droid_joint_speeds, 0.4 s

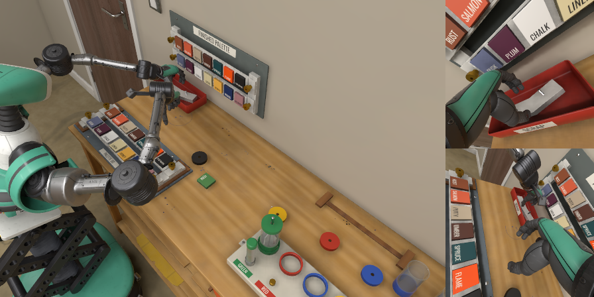R joints 133 57 -104 104 111 -60 -4, 541 -146 154, 0 0 -100, 64 77 0, 59, tips 15 10 125, 24 84 125, 7 84 125, -9 40 66, -22 39 59. L joints 113 19 -104 71 51 -63 77, 743 69 61, 26 5 -96, -95 -17 -26, 46, tips 15 -16 124, 24 -77 125, 7 -77 125, -10 -41 61, -22 -40 54. Torso joints 159. Base. Camera 28 -1029 1042, 45 51 -73, 74 -67 -1

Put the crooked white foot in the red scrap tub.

[0.00, 0.00, 0.00, 0.00, 0.00, -0.01, 0.00, 0.38, 0.000, 0.000, 0.000, 0.000, 0.000, 0.000, 0.000, 0.000, 0.000, 0.000, 0.000, 0.000, 0.000, 0.000, 0.000, 0.13, 0.11, 0.08, 0.24, -0.02, -0.15, 0.03, 0.52, 0.000, 0.000, 0.000, 0.000, -0.004, 0.000, 0.000, -0.004, 0.000, 0.000, 0.000, 0.007, 0.002, 0.005, 0.008, 0.000, 0.000, 0.000, 0.000]
